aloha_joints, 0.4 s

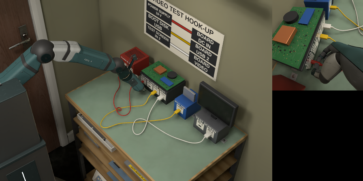R joints 104 46 79 23 94, -84 -704 32, 47 -58 -66, -84 -6 -55, 0, tips 18 36 106, 18 57 109, 7 45 63. Torso joints 571. Base. Camera -1228 176 1382, 58 -43 -70, -60 -80 0
[1.818, 0.810, 1.384, 0.405, 1.645, 0.00, 0.018, 0.036, 0.106, 0.018, 0.057, 0.109, 0.007, 0.045, 0.063, 0.571, 0.000, 0.000, 0.000]

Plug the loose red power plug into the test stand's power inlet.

[1.818, 0.813, 1.380, 0.406, 1.646, 0.06, 0.018, 0.031, 0.107, 0.017, 0.061, 0.109, 0.007, 0.045, 0.063, 0.571, 0.000, 0.000, 0.000]
